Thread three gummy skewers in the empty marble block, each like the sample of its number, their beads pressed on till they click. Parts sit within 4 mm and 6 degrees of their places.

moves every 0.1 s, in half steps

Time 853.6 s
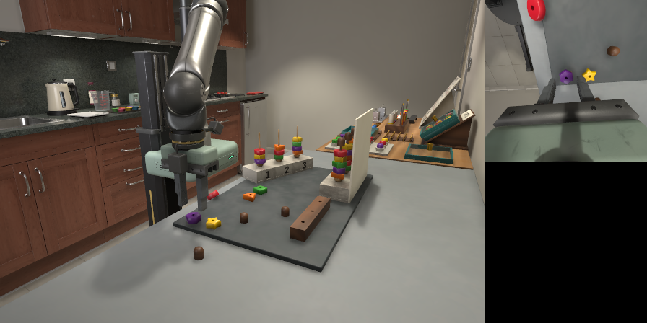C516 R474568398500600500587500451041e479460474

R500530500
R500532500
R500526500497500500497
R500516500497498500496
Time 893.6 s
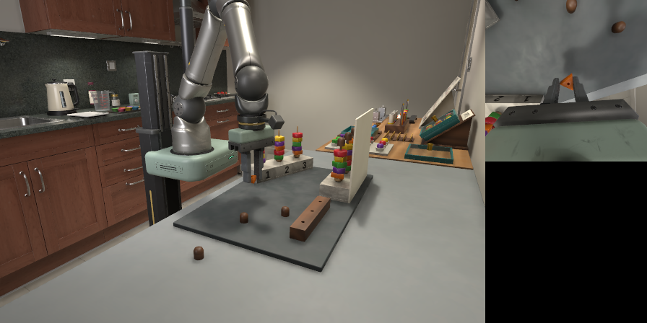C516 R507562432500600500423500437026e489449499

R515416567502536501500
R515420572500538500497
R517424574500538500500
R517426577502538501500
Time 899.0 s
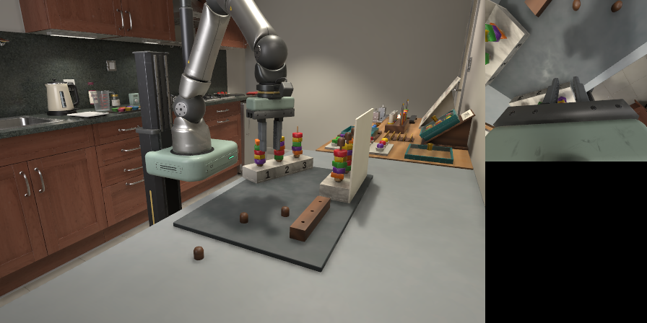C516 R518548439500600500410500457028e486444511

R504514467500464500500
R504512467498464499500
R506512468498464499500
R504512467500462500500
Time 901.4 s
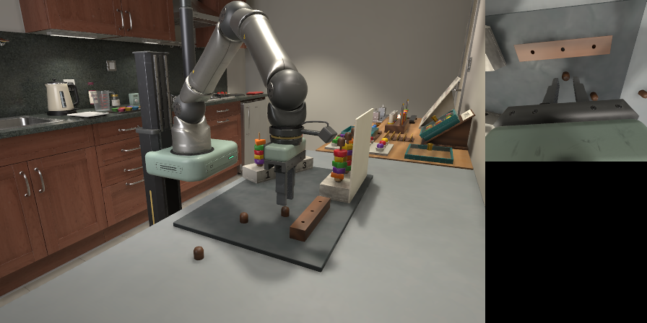C516 R523567403500600500450500414028e498466479

hold
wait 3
R500516500
R502532501
R502534501
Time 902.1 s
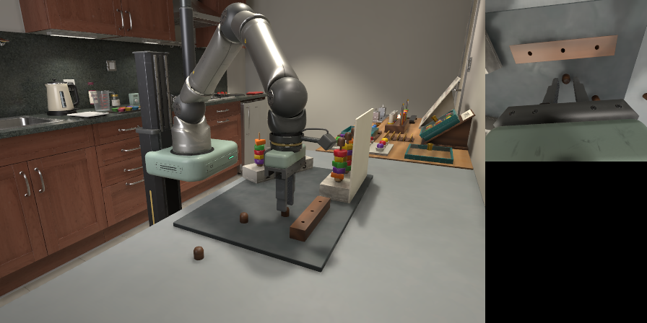C516 R523572404500600500450500414028e498468479

R500526500
R500516500
R500508500
R500502500
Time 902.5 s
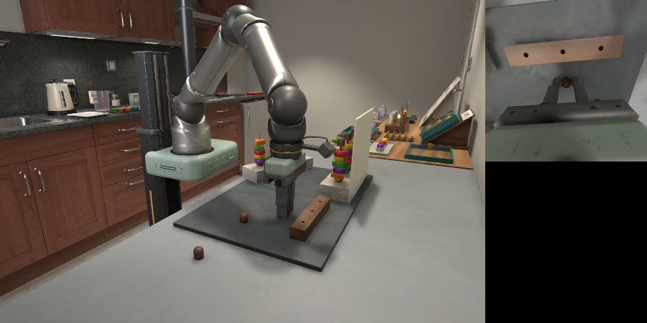C516 R523575404500600500450500414028e499469477

hold
R500500500500500500472
hold
hold
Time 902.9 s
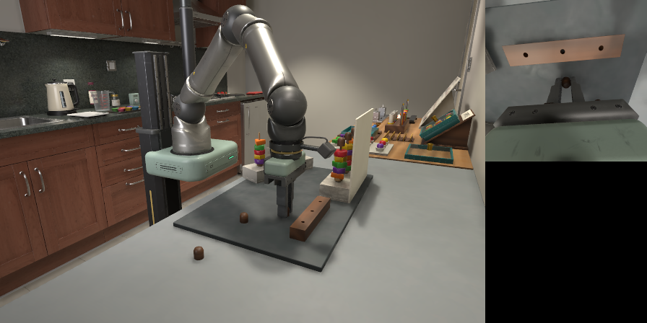C516 R523575404500600500450500414017e499469477

hold
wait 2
R504476514
R509452530
R512440557e498454556
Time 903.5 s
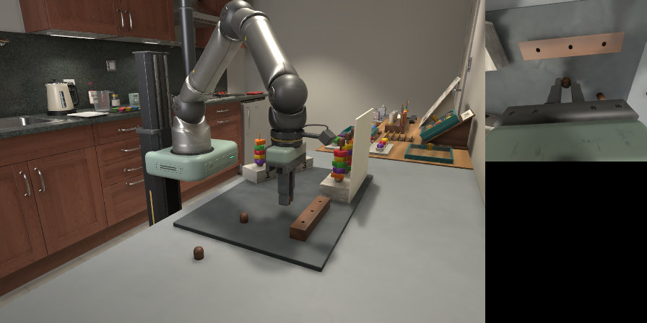C516 R524568408501600499449500414017e498465481

R517440577502500501500
R521442590
R522448593
R523452594
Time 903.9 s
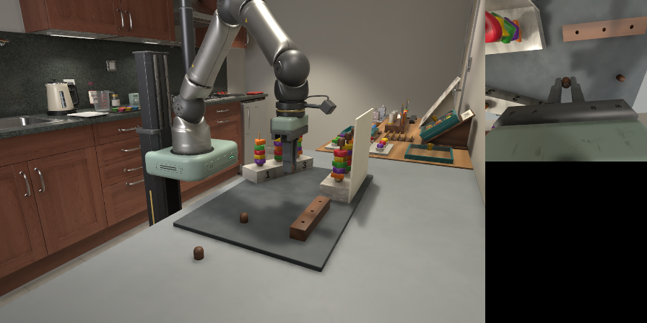C516 R529556428500600500449500414017e495453497

R525452596
R523454597
R525458599
R525460599
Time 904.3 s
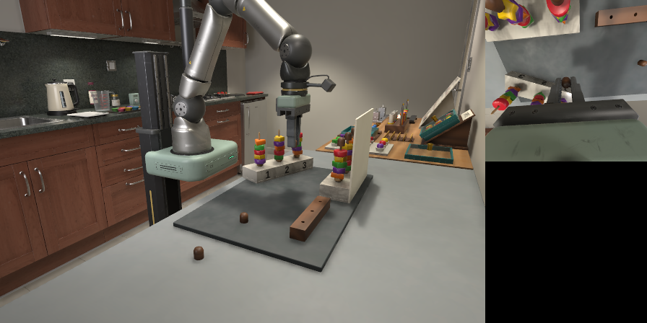C516 R534546450500600500449500414017e488444512

R525460599
R525460599
R525462599
R525464599
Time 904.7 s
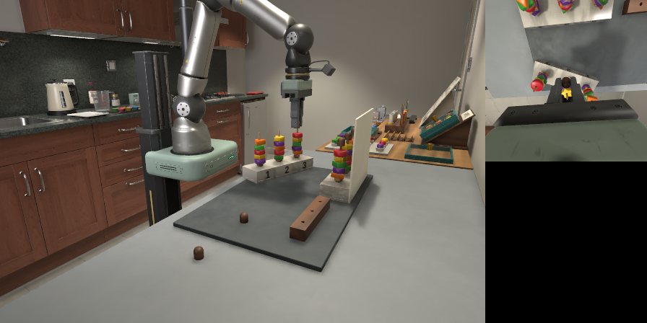C516 R539537471500600500449500414017e478439522

R525464596
R519472578
R513482553
R507490529
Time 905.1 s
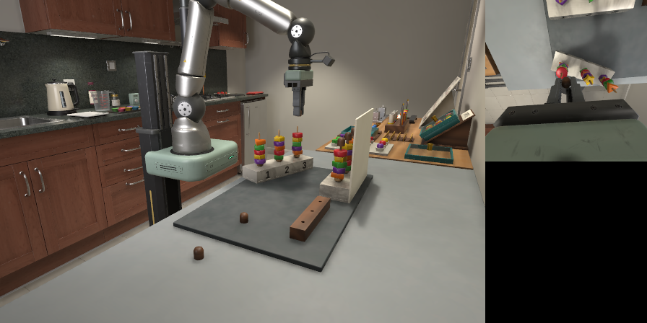C516 R543532486500600500449500414017e471437527

R504494514
R502498507
hold
hold
hold
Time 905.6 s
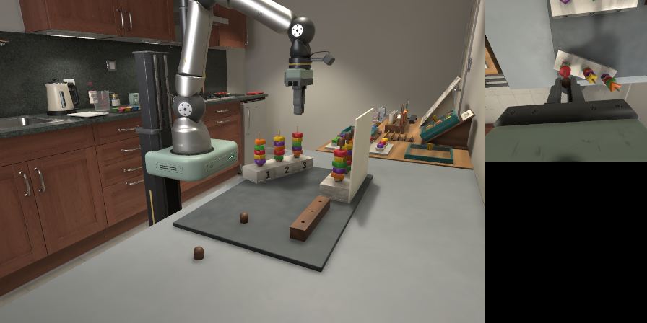C516 R543531488500600500449500414017e470437527

R498520506
R497540510499500502500
R498540509
R499528502
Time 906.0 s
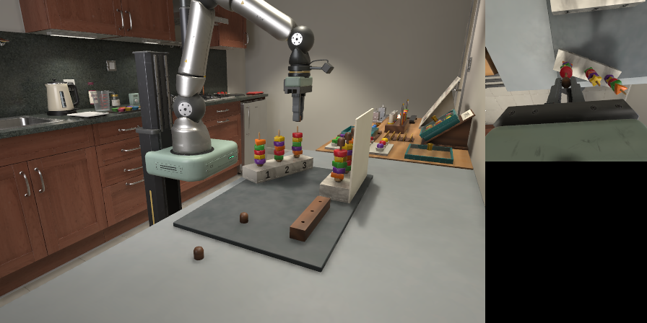C516 R543538489499600500449499414017e473437527

R498522499
R500518500
R500512500
R500506500
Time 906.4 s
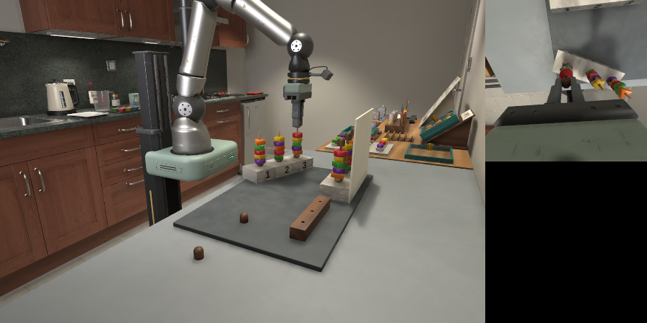C516 R543542489499600500450499414017e474438527

hold
hold
R500500500
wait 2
R498500496
R499502492
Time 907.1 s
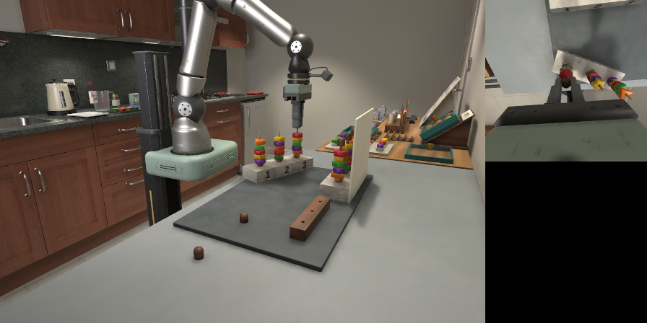C516 R543542489499600500450499414017e475438527

R501508493
R500514497
R499514502
R499516502
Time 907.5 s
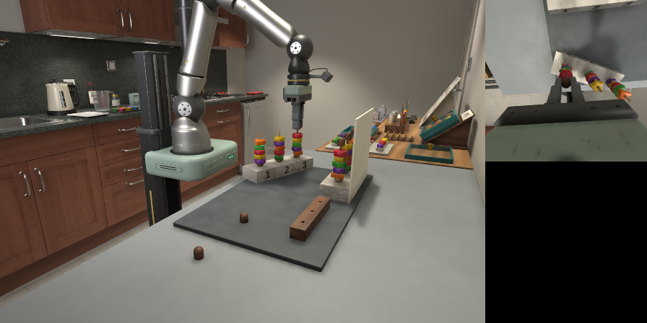C516 R543543488500600500449500414017e475438527

hold
hold
hold
R501506506
R500500510500500500510
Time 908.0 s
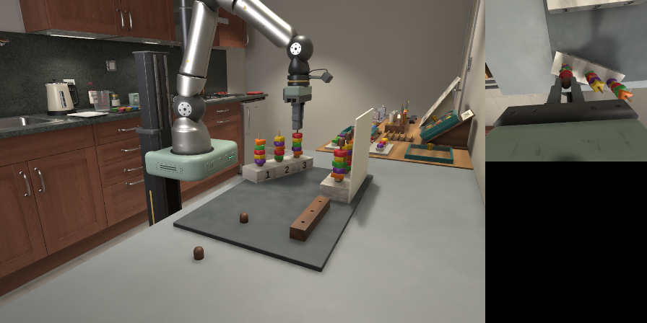C516 R543543488500600500449500414017e475438527

R501498508
hold
hold
R500496500
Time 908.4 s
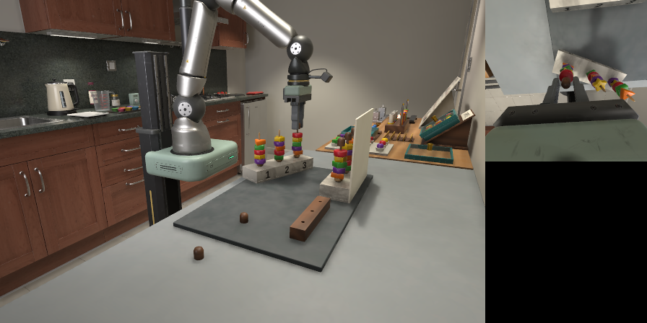C516 R543543489500600500449500414027e475438527

R500478500
R500460500
R500466500
R500486500
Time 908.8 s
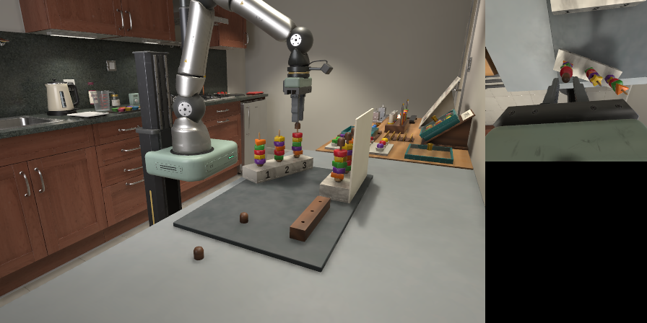C516 R543537489500600500449500414027e472437527

hold
hold
R500500500500500500473
hold
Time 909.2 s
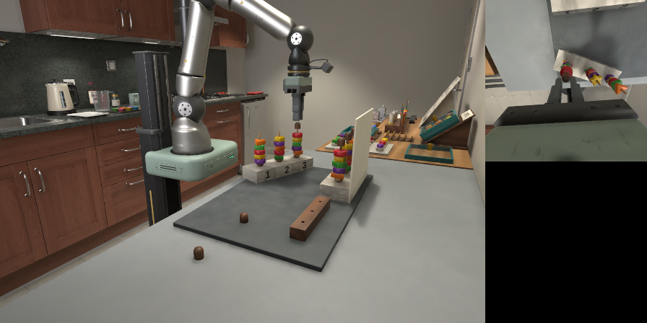C516 R543537489500600500449500414001e472437527

hold
hold
R498502499
R498508499
R500512500
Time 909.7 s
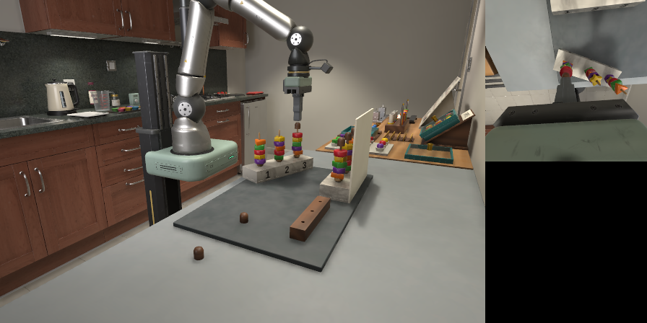C516 R543537489500600500449500414000e472437527

R502514501
R500514500
R498516499
R500518500502500501500
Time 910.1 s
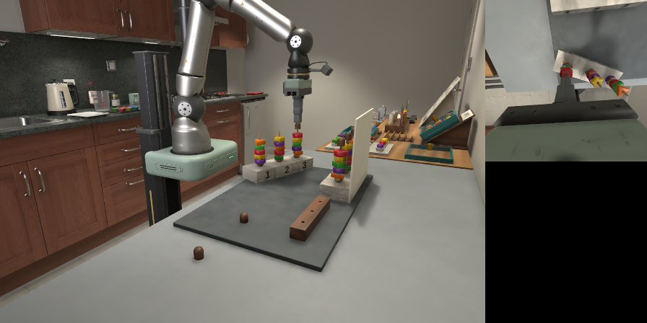C516 R543539489501600499449500414000e473437527

R499520502
hold
hold
R498488499
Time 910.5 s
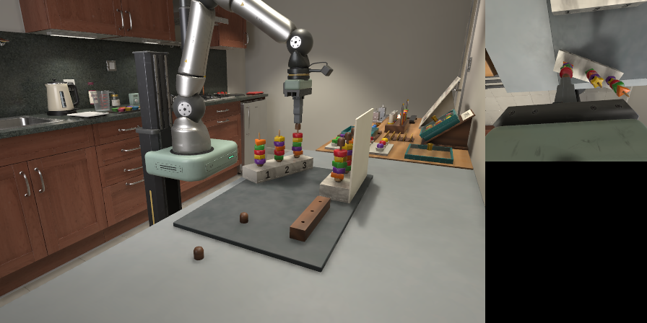C516 R543539489501600500449500414000e473437527

R494460492
R484440466
R470442439
R461470416
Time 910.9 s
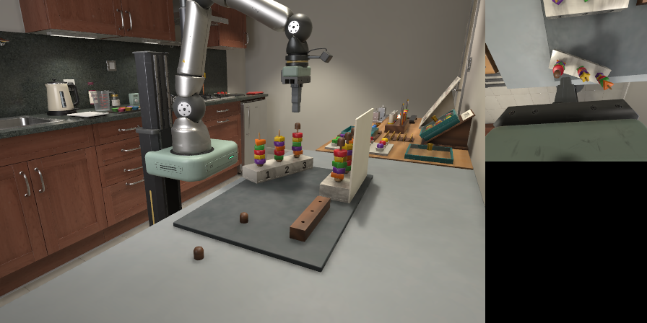C516 R540529482500600500449500414000e468436527

R457500405500500500528
R455520403
R455530403
R455534403e540514471
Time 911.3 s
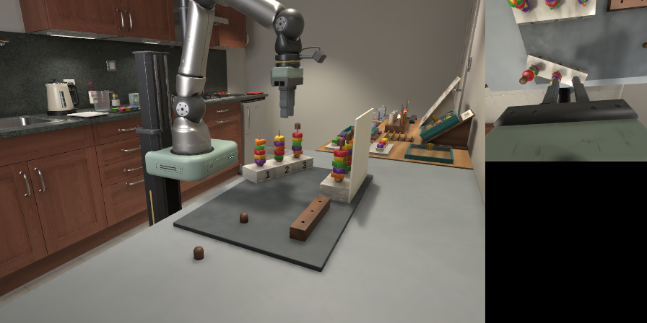C516 R530531461500600500449500414028e472438521

R457538405
R457540407
R456542406
R457544407
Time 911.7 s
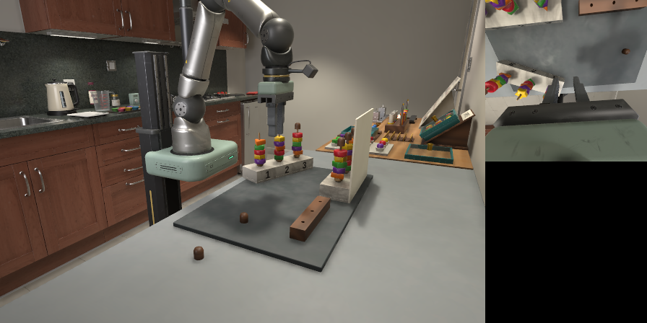C516 R520540440500600500449500414028e482442512

R457546410
R457548410
R457548410
R459550412
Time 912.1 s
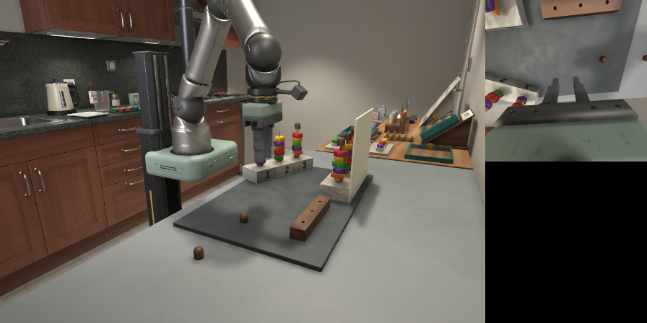C516 R511550420500600500449500414028e488450497

R461552413
R461556413
R463556420
R472546443
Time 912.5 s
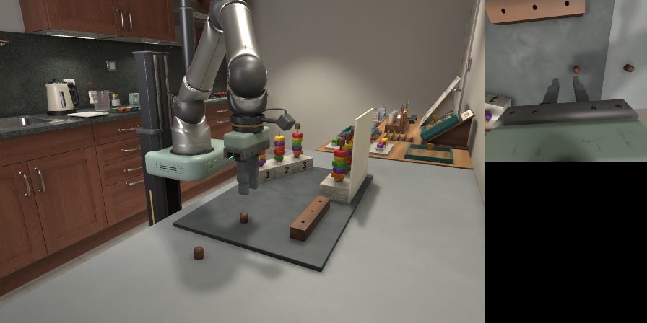C516 R502562401500600501449500414028e490461480

R486532470e509528471
R495518488
R499510494
hold
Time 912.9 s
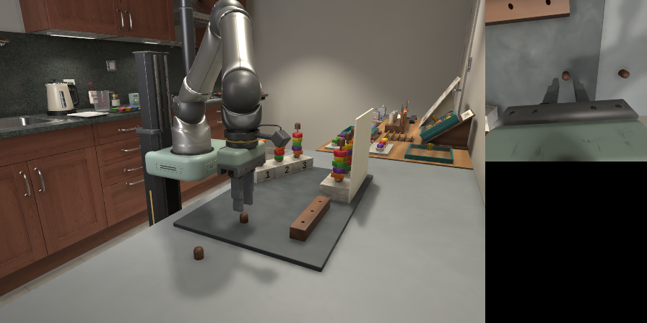C516 R500567397500600500449500414028e492465476

hold
hold
hold
hold
R502516501
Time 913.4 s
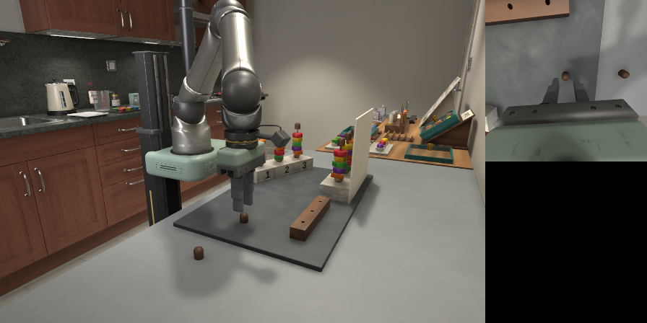C516 R500568397500600500449500414028e492465476

R503530503
R502534501
R500526500
R500516500
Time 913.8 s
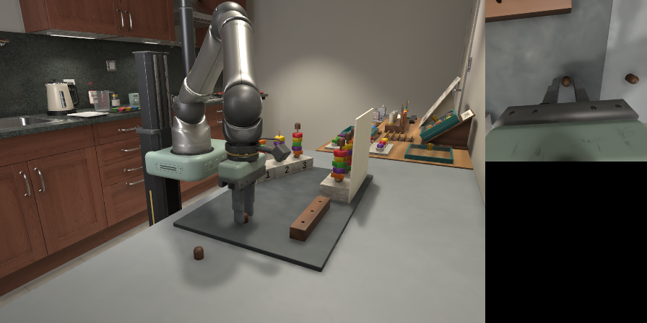C516 R501574397500600500449500414028e493468474

R500508500
hold
R500502500
R500500500500500500472
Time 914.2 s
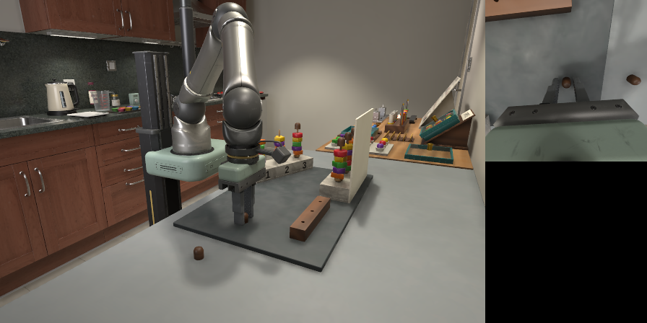C516 R501575397500600500449500414023e493468473

R500500500
hold
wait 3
R504476514
R510452529
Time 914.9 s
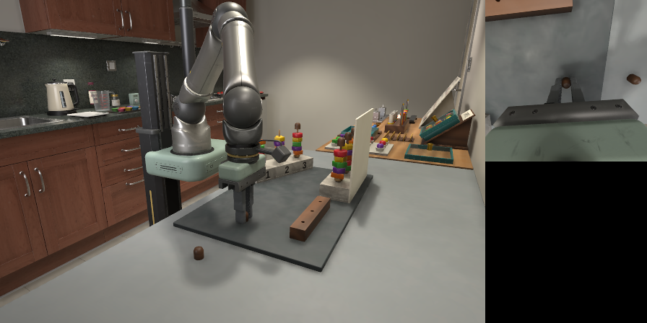C516 R501573398500600500449500414017e492467475

R519440552
R525440573
R529442587
R530446590
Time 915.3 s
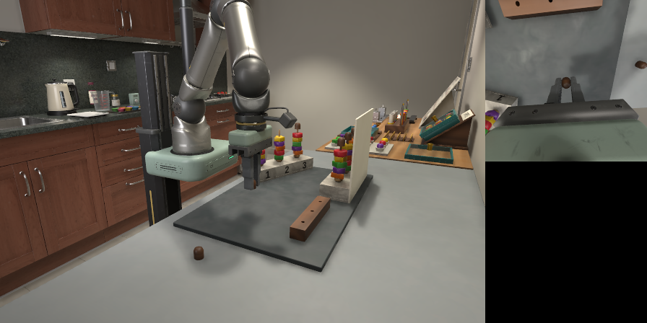C516 R506560413500600499449500414017e490455489

R533452589
R533454592
R533456592
R531456591
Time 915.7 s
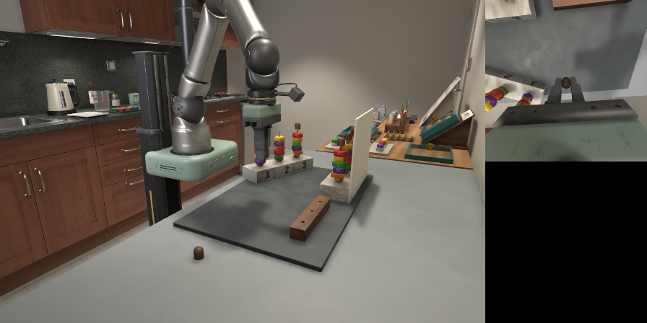C516 R513550433500600499449500414017e485445506

R533458592
R533460595
R533462595
R533462592
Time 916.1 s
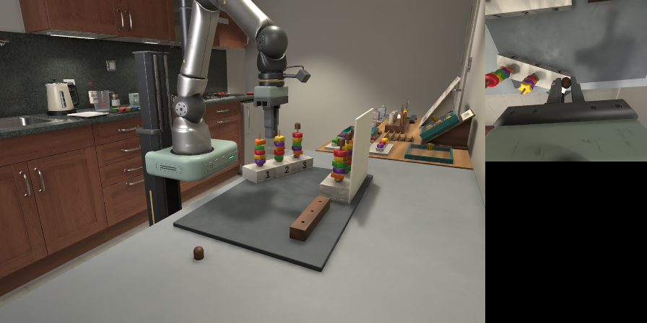C516 R520541454500600500449500414017e474439519

R534462593
R533464592
R525472573
R516482550
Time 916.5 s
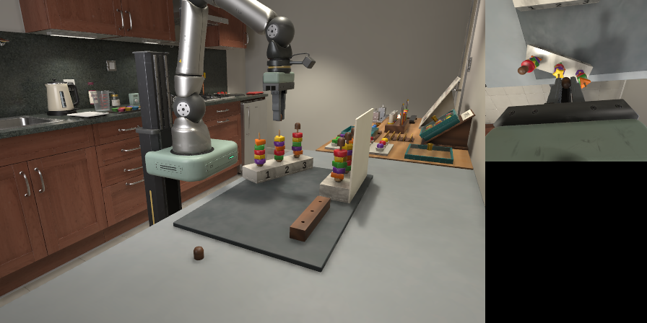C516 R527533473500600499449500414017e464436526

R510490529
R506494515
hold
hold
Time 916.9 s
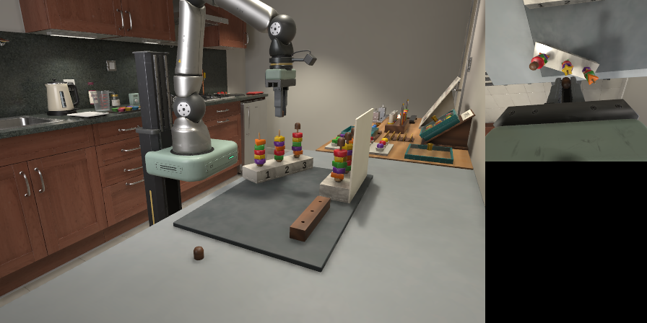C516 R528531477500600500449500414017e462436527

hold
hold
R495520496
R491540495
R493540496
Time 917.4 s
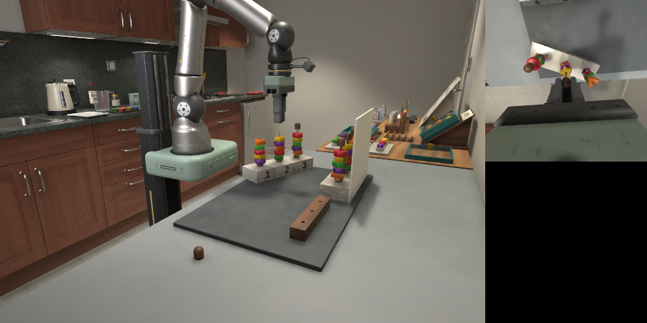C516 R527537476500600500449500414017e464436526

R497530497
R500522500
R500518500
R500512500
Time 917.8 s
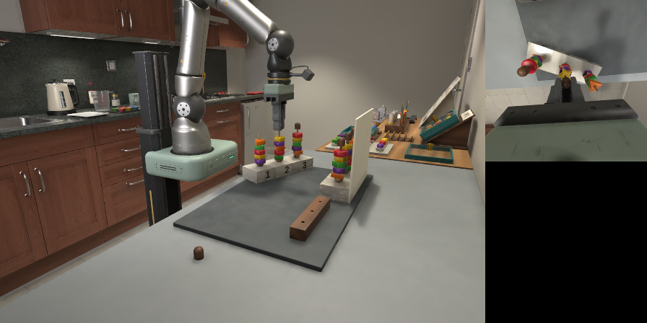C516 R527542476500600500449500414017e467436525

R500506500
R500502500
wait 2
R500502500
R500504500500500500510
